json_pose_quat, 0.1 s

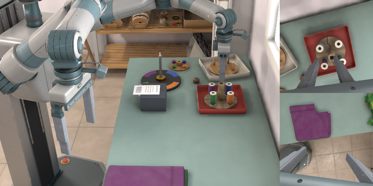R 514 -507 365, 0 0 -100, 0 -100 0, 128. L 738 310 126, 0 0 -100, 19 -98 0, 46. Base. Camera 1014 -1248 1031, -33 78 -53, 93 36 -5
{"right": {"position": [0.514, -0.507, 0.365], "rotation": [0.000, -1.000, 0.000, 0.001], "gripper": 0.128}, "left": {"position": [0.738, 0.310, 0.126], "rotation": [0.000, 0.995, 0.097, 0.000], "gripper": 0.046}, "base": [0.000, 0.000, 0.000]}

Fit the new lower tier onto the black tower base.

{"right": {"position": [0.515, -0.506, 0.365]}, "left": {"position": [0.731, 0.355, 0.128], "rotation": [0.001, 1.000, -0.004, 0.000]}}
